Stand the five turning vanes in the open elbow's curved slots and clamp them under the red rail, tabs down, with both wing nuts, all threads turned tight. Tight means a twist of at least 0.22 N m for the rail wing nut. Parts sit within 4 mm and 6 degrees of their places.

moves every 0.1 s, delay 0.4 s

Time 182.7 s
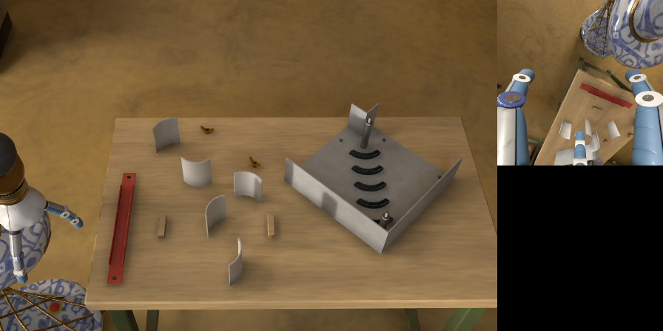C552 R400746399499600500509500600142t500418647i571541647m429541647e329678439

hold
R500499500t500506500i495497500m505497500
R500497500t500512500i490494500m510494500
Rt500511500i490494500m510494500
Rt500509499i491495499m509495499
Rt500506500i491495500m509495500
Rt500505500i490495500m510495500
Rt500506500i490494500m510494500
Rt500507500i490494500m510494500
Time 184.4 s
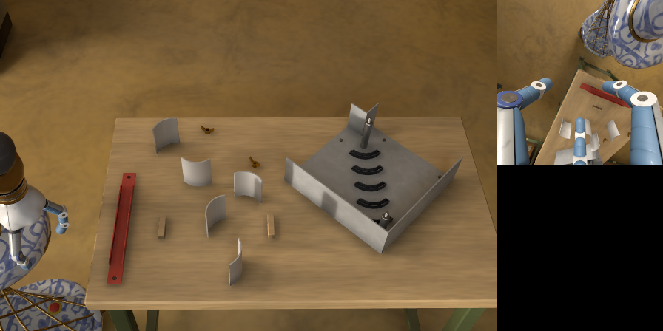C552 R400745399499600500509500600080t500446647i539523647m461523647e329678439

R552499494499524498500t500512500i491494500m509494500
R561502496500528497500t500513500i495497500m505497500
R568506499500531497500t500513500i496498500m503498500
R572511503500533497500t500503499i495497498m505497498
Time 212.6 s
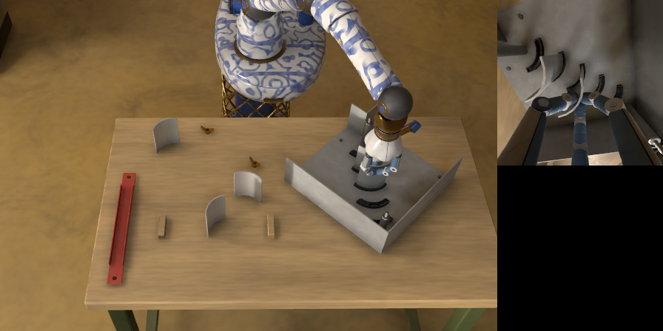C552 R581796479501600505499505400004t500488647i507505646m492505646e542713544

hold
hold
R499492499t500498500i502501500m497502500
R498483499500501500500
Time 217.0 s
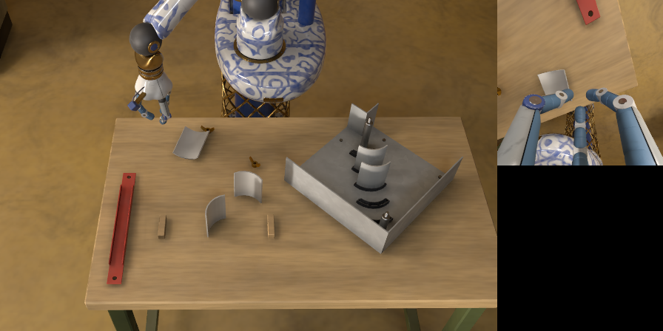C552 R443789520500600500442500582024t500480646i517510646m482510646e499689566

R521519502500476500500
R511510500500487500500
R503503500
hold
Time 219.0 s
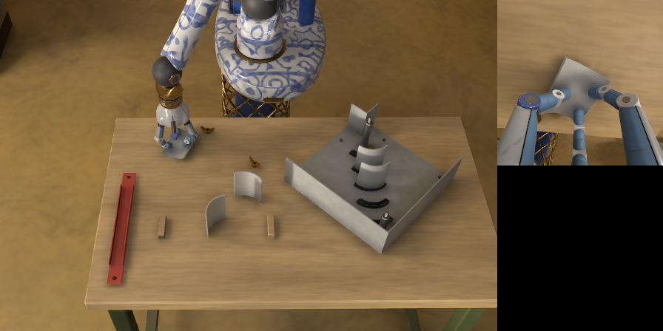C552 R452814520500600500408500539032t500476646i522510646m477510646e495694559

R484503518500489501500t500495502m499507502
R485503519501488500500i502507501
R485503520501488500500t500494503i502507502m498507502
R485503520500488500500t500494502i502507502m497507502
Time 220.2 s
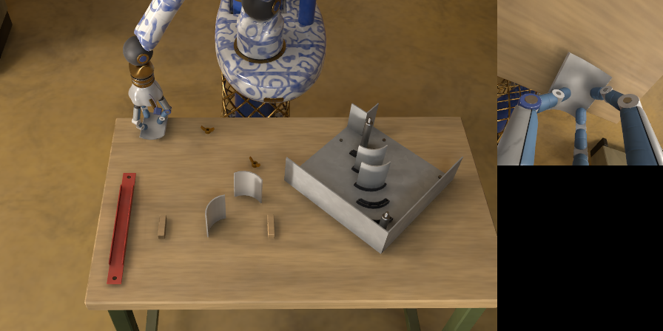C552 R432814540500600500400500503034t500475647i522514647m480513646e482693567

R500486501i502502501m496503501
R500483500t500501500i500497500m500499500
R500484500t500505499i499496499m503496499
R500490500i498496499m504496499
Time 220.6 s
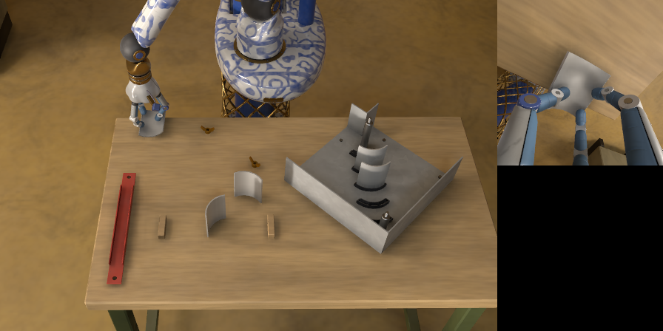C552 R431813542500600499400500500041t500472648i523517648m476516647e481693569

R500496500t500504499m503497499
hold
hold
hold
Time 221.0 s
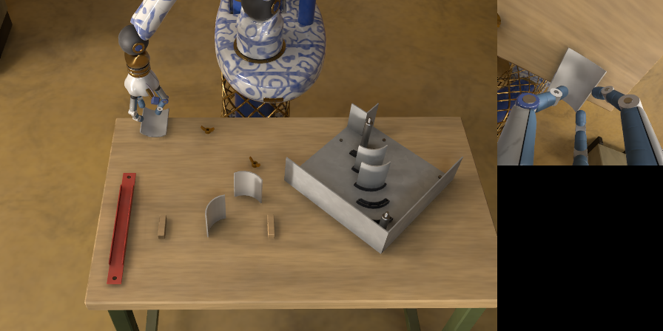C552 R431807542500600500400500499043t500470648i524516648m474516648e484690571

hold
hold
R500493500
R500488500
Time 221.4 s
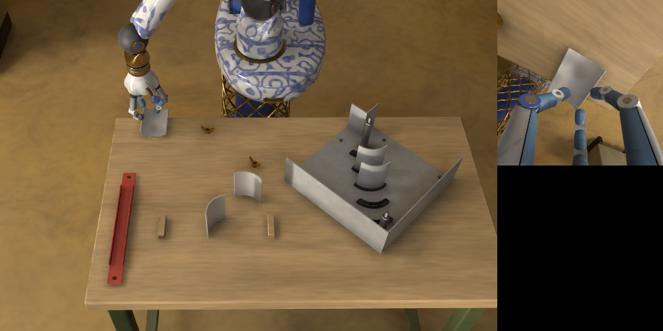C552 R431806541500600500400500499036t500474647i522514647m477514647e485690572

R500493500
R500501500
R500503500
hold
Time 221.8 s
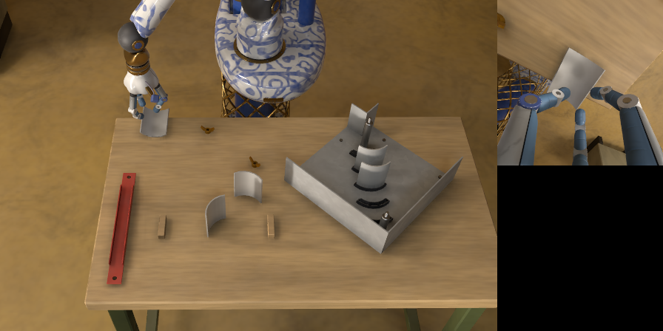C552 R431805541500600500400500499036t500474647i522514647m477514647e485690572

hold
hold
B500503500
B500511500
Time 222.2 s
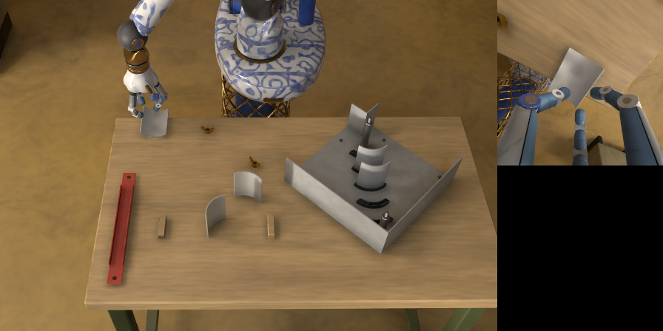C552 R431804542500600500400500499036t500474647i522514647m477514647e485689573

B500522500
B500533499
B500541499
B499547499
B499550500
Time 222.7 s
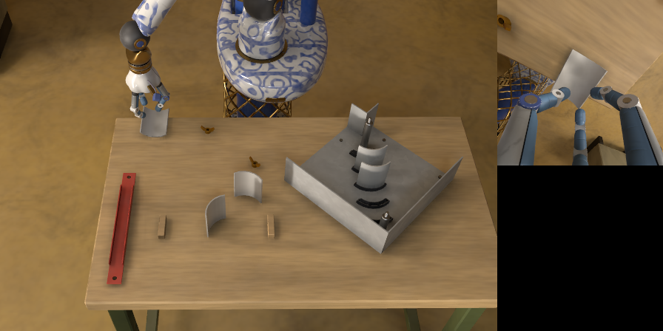C552 R434804542500600500400500499036t500474647i522514647m477514647e487689573

B500550499
B500546499
B500540499
B499532500
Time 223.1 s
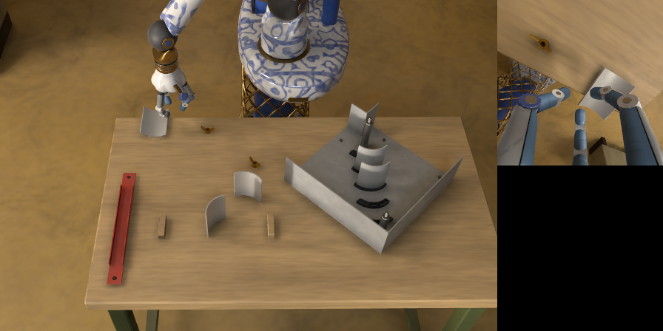C552 R452804542500600500400500500036t500474647i522514647m477514647e504689573

B500522500
B500510500
hold
hold
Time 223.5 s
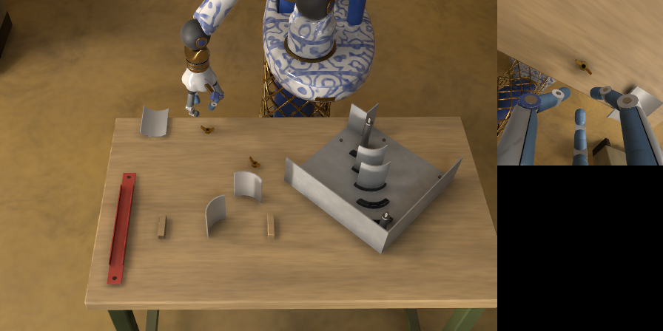C552 R469804543500600500400500500036t500474647i522514647m477514647e524689574

hold
hold
R492496499500509500500t500505500i495497500m505497500
R483493499500519500500
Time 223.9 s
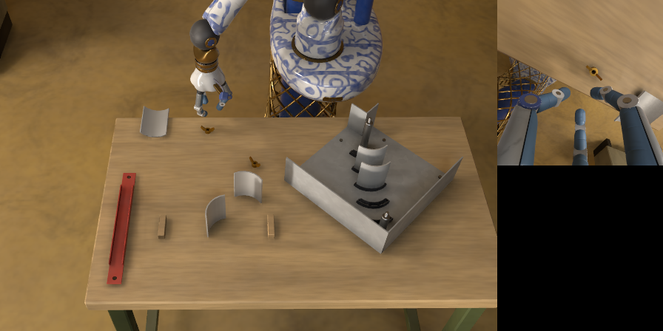C552 R475804543500600500400500500036t500474647i522514647m477514647e530689574

R474494498500529500500t500505500m505497500
R468496497500537500500t500504499i494496498m505497498
R464499496500541500500t500501500i499499500m501499500
R464500496500542500500
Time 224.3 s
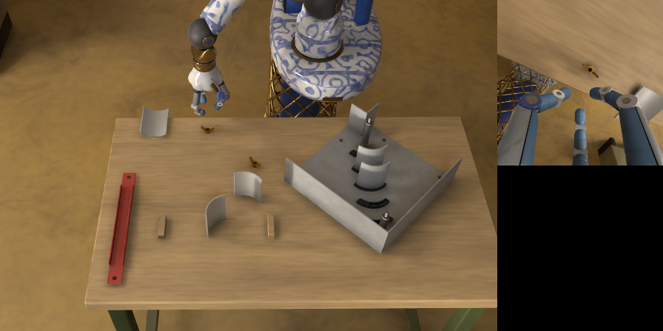C552 R474803543500600500400500505034t500475647i522513647m478513647e529689573

R464501497500542500500i502501500
R464502497500542500500i501500500
R464503497500541500500
R466503497500539501500
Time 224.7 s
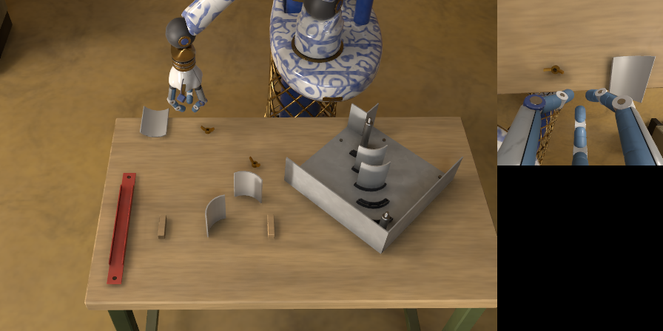C552 R459802541500600500420500560022t500480646i516510647m483510646e524695567

R472503498500532501500
R480502498500524501500
R490501499499513500500
hold
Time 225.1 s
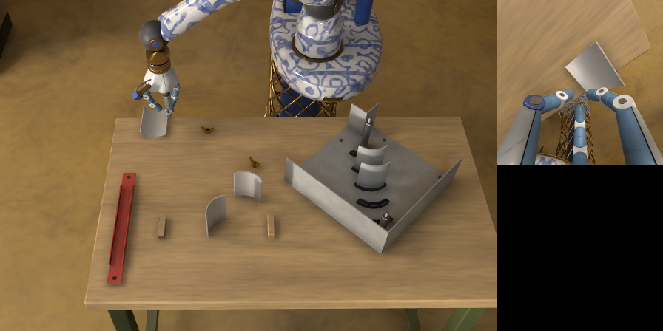C552 R445802540501600500463500593024t500480647i517510647m482510647e516705560

hold
hold
R500497509494499501500
R499495520486499501500
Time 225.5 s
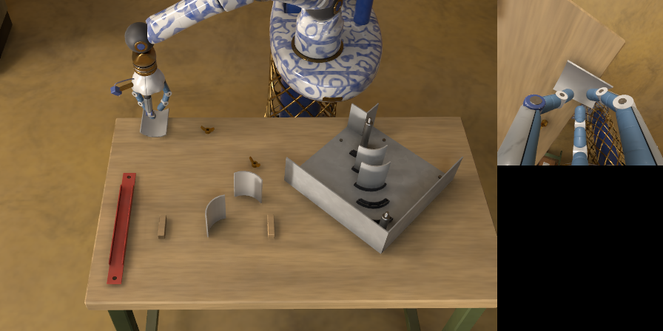C552 R436803539501600500500500600024t500480647i517510647m482510647e510712556

R498495531478498500500
R498498536473497500500
R498500539472498500500
R498501537471498501500
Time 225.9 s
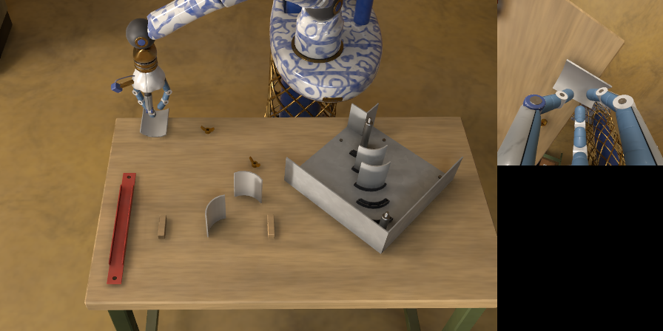C552 R436803541500600493499507600024t500480647i517510647m482510647e510710558

R498504530471498501500
R498508524471498501500
R498512516471498501500
R498515511470498502500
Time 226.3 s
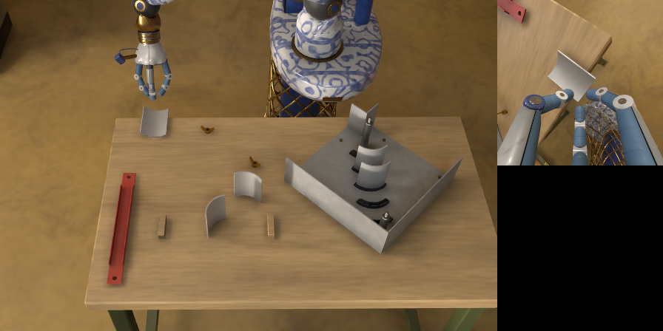C552 R436802556500590456496544590024t500480647i517510647m482510647e505701578

R499518505470499502500
R499521501470499502500
R500523497471499502500
R500524494471499502500
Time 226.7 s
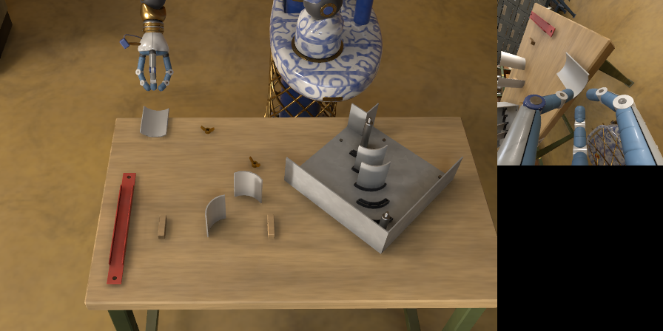C552 R435805563501568427493573568024t500480647i517510647m482510647e493706596

R500521493474500502500
R500518494479500501500
R501510497488500501500
hold
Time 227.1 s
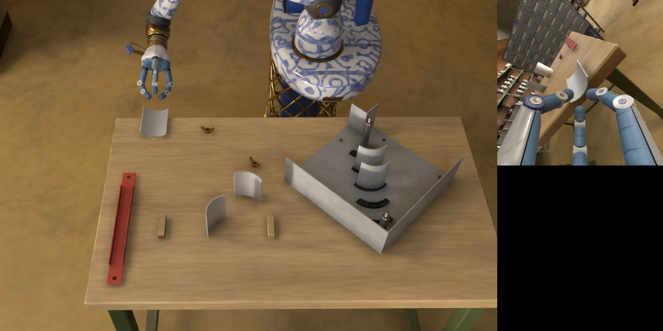C552 R435813562501525403488596525024t500480647i517510647m482510647e479726610

hold
hold
R500503494501500500500
R501506488502500501500
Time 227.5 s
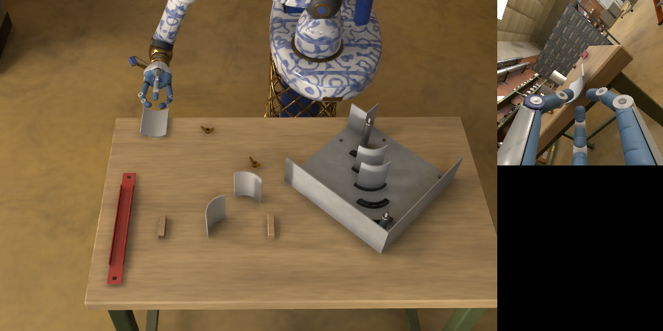C552 R435819560501500400486599500024t500480647i517510647m482510647e473747617

R501505486
R501502487t500503500i497499500m503498500
R501500487t500505500i495497500m505497500
R500500488t500505500m505497500
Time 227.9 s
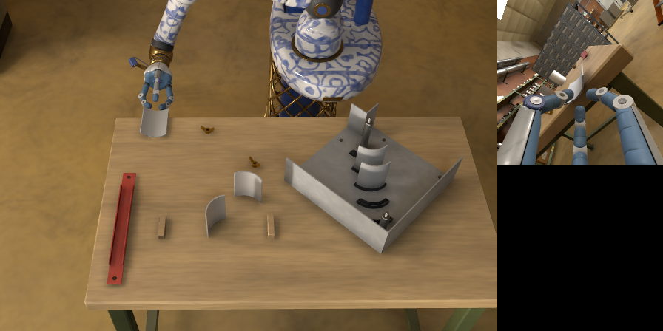C552 R435819560501501400486599501024t500480647i517510647m482510647e473747617

R500499493t500505500i495497500m506497500
R500498498t500505500i495497500m506497500
R500498500t500505500i495497500m506497500
Rt500505500i495497500m506497500
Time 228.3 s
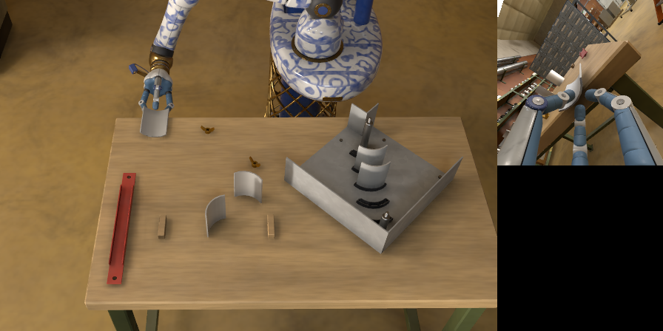C552 R435821553501502400485599502017t500483647i514508647m485508647e473747614

Ri495497500m506496499
Rt500504498i495497497m506496496
Rt500512493i486491490m514491489
Rt500518488i479487483m521487482
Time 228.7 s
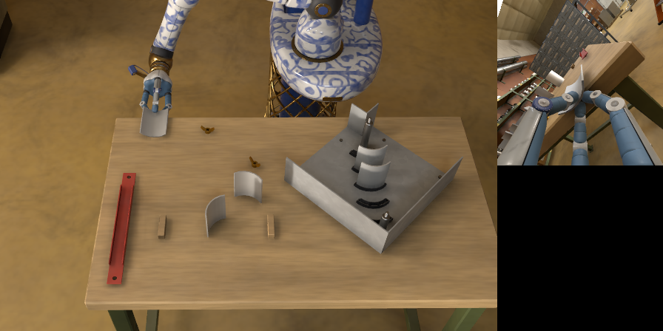C552 R435820552501502400485599502005t500489647i509505647m491506648e473747613

Rt500520488i479487483m522486482
Rt500519488
Rt500518489i480487484
hold
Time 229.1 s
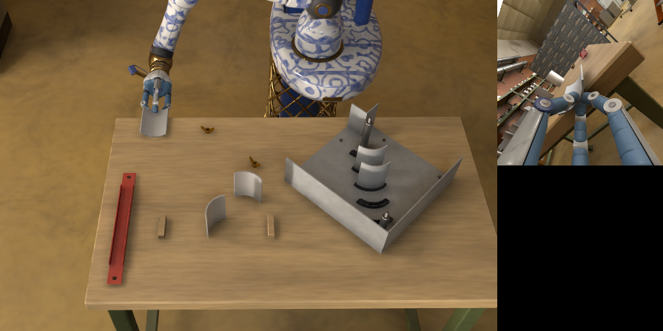C552 R435820552501502400485599502000t500490647i506504646m494504646e473747613

R501497500m520486484
R501487500502500500500
R500476500506500501500
R500466499515500501500
R501460498524499500500
R502458497529499500500
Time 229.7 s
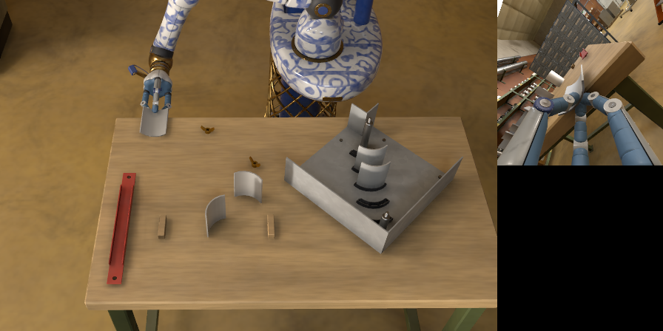C552 R435820552501502400485599502000t500491646i506504646m495504646e473746613

R501459497531499500500i479487483m520485484
R501461494532500500500
R503462490531500500500
R504462486531500500500
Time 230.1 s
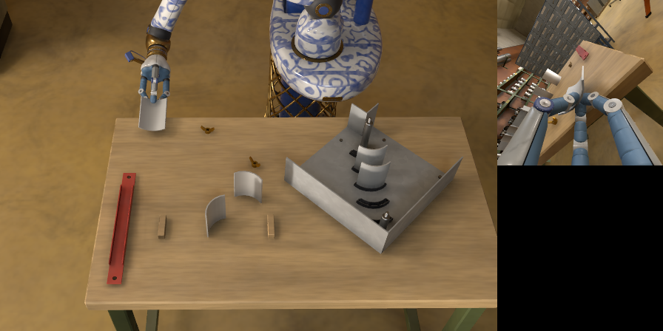C552 R435809552500518402485597518000t500491646i505504646m495504646e480725608

R504462482531499500500
R505463476532499500500
R507465472532500500500
R508466469532500501500
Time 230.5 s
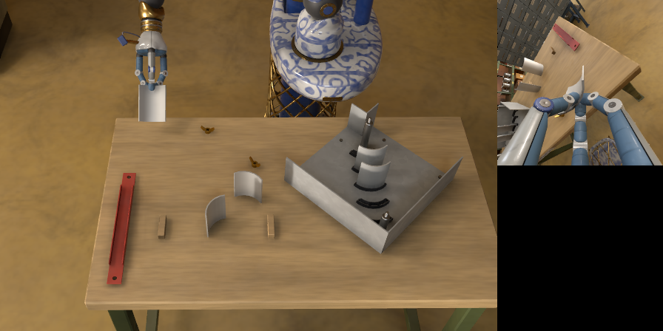C552 R436793551501560420485579559000t500491646i505504645m494504646e499700595

R507467469531499501500
R506473473526500500500
R505481479520500500500
R504491489512500500500
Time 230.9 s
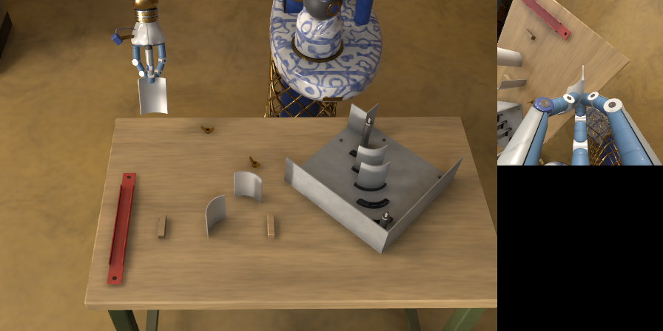C552 R438776542501592460484540590000t500491646i505504645m494504646e514693582

R502498496
Rm519485484
hold
hold
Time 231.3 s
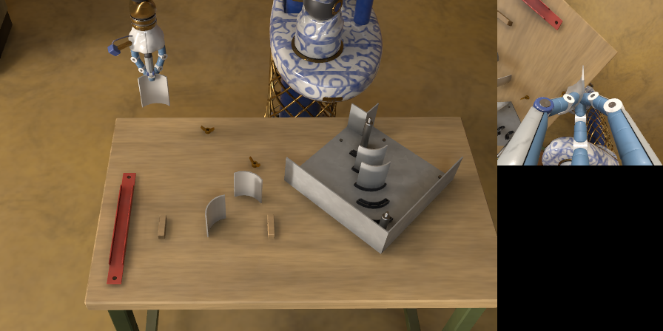C552 R440764532499600496484504599000t500491646i505504645m494504646e515699568

hold
R504493498500497499500
R511486494500493500500
R525486487500485500500
